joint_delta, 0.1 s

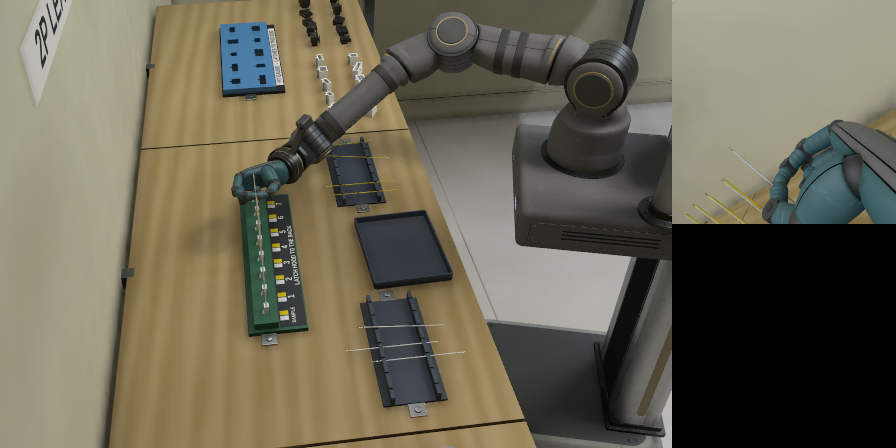R joints 21 82 53 68 65 43 -44, 601 290 915, -28 96 7, 96 28 -6, 0, tips 15 34 90, 17 42 92, 5 37 54. Torso joints 502. Base. Camera 323 1222 1647, 12 -77 -63, -99 -16 0

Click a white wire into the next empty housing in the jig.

R499503499497499502499500t501505497i500497498m500501498 B500500500
